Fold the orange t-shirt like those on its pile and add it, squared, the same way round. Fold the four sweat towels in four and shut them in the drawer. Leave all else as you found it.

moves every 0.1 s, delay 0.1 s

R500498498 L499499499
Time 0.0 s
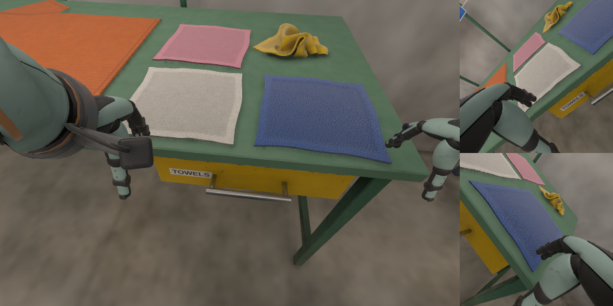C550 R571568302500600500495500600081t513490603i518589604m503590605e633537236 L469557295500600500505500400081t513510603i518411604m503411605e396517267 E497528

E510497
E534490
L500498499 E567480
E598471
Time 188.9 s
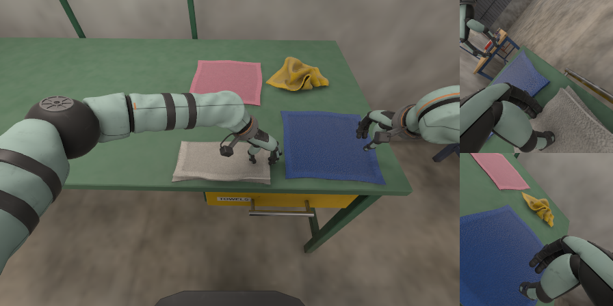C553 R581604338499600500501500600025t513520604i518558605m503558605e630544259 L522626338500600500400500500033t513483604i518438605m503438605e438560305 E500545

Lt500501501
Lt500498500i500502500m500502500
L498501499t500496500i500504500m500504500
L496500499t500495500i500504500
L496500499i500504500m500504500
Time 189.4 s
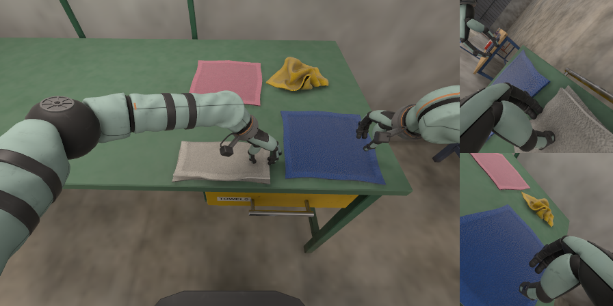C553 R581604338499600500501500600025t513520604i518558605m503558605e629545259 L521626338500600500400500500028t513481604i517441605m503441605e438560305 E500545

L497501499t500496500i500504500m500504500
L496500499t500496500i500504500m500504501
L496500499t500496500i500504500m500504501
L496501499t500496500i500504500m500504500
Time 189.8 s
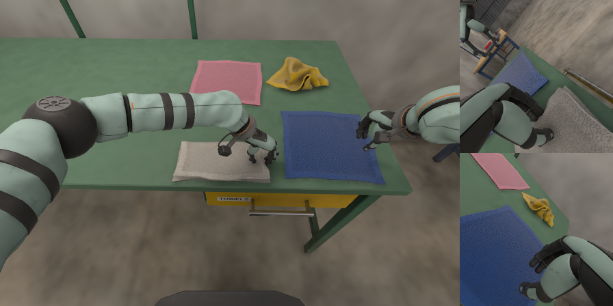C553 R581604338499600500501500600025t513520604i518558605m503558605e629545259 L521626338500600500400500500021t513478605i517445605m503445605e437560305 E500545

L496501499t499495500i500505500m500505500
L496501498i500505500m500505500
L496501498t499495500i500505500m500505500
L496501499t500495500i500506500m500505500
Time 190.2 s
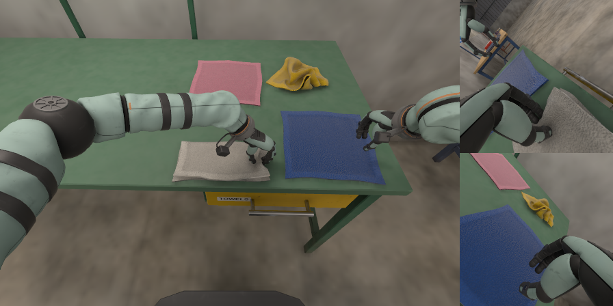C553 R581604338499600500501500600025t513520604i518558605m503558605e629545259 L520626337500600500400500500013t513475605i517449606m503450605e436560305 E500545

L496501499t500495500i500507500m500505500
Lt500494500i500508500m500506500
Lt500499499i500504498m500504499
Lt501486495i499513495m500506497
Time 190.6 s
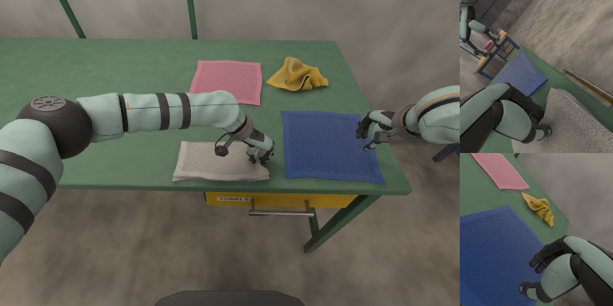C553 R581604338499600500501500600025t513520604i518558605m503558605e629545259 L519625338500600500400500500009t513473606i518452607m503453606e435560305 E500545

Lt502475490i499519492m501509496
Lt504467485i498523490m501511495
Li499522490m501510495
hold
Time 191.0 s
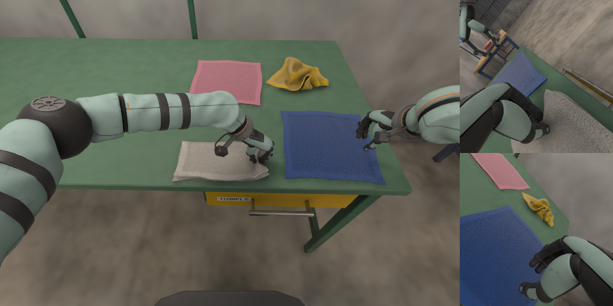C553 R581604338499600500501500600025t513520604i518558605m503558605e629545259 L519626338500600500400500500002t513470604i518455606m504455605e435560305 E500545

hold
Li498522489
L497498499
L495493499500501499500
L492487499500500497500m500510495e490495500
L490483499500500495500e485493500
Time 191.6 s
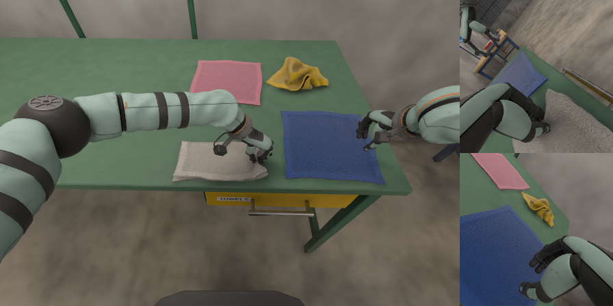C553 R581604338499600500501500600025t513520604i518558605m503558605e629544259 L518624337501600500400501501002t513470604i518455606m504455605e432558305 E500545

L488481499500500494500e482496498
L487482499500500494500
L487484499500500494500t503470485
R499499499 L488487499500500495500
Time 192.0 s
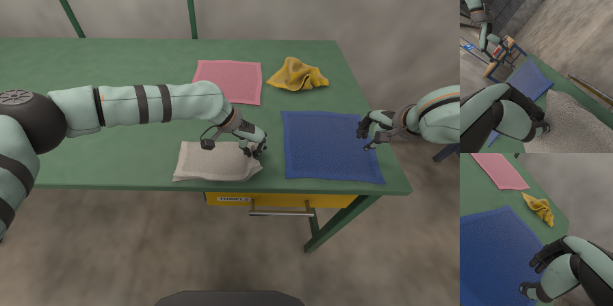C553 R581604338499600500501500600025t513520604i518558605m503558605e630544259 L513617337510600500400510501002t513469604i518455606m506456605e424557304 E500545

L492492499
L496496499
L499498498500500499500
hold
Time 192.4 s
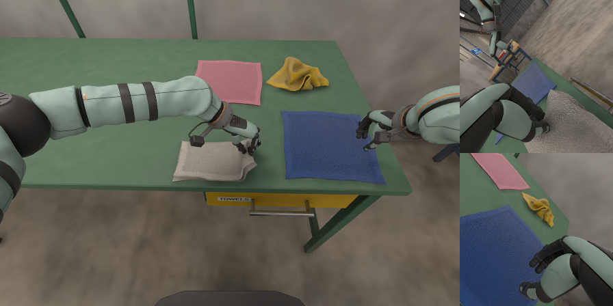C553 R581604338499600500501500600025t513520604i518558605m503558605e630544259 L511614338513599500401513501001t513469604i518455606m506456605e421557303 E500545

hold
L495495499499500498500
L491491499499500496500
L488488499500500495500
